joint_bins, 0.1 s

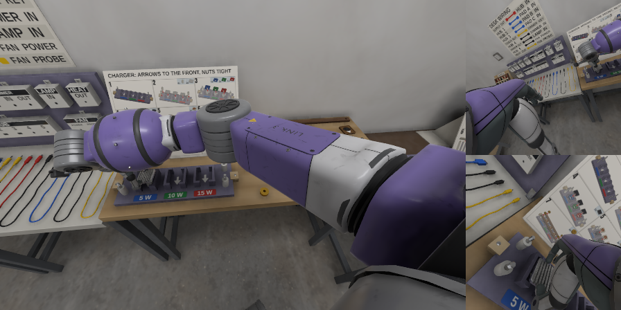R joints 98 -1 -90 65 46 -97 88, 552 29 48, -23 -15 -96, 89 -44 -14, 28, tips 16 18 107, 17 77 108, 6 45 63, -10 43 55. L joints 125 116 -46 138 112 -94 27, 240 360 377, 0 0 -100, -100 0 0, 96, tips 15 12 123, 21 -106 124, 4 -106 125, -13 -107 122. Torso joints 442. Base. Head -32 49. Camera 148 -41 503, 56 -35 -75, -53 -85 0

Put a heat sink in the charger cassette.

128 127 128 126 128 129 127 34 128 128 128 128 128 128 128 128 128 128 128 128 128 128 128 128 128 128 128 255 128 128 128 128 128 128 128 128 128 128 128 128 128 128 128 128 128 128
